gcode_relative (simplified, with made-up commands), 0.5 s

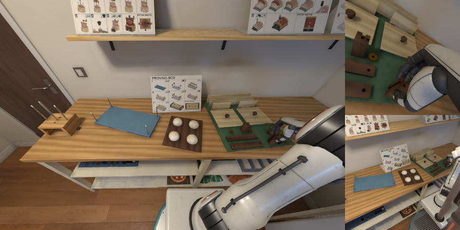R 454 -500 961, 2 0 -100, 97 -25 2, 30, tips 22 41 176, 33 93 177, 9 92 178, -14 58 83, -30 58 75. Base. Head 0 44. Camera 23 154 1563, 72 0 -69, 0 -100 0

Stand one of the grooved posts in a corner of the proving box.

G91 G1 X14.6 Y50.0 Z73.5 A0.0 B0.1 C6.1 S14.7
M100 (ring) -0.8 2.0 -1.4
M100 (little) -0.7 1.4 -1.6
